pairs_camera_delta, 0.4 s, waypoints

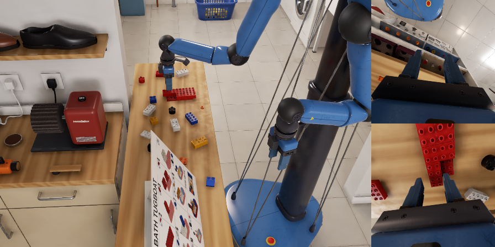R -83 -190 1674, 0 75 67, 12 66 -74, 44. L 315 126 1176, 0 75 66, 33 63 -71, 49. Base. Camera 1034, 0 -75 -67

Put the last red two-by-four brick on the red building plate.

R: position x=-22 y=-59 z=+57 rotation rx=+0.0 ry=+2.4 rz=+2.2 | L: position x=+0 y=+0 z=+0 | base forward=+0 left=+0 turn_left=+0.0
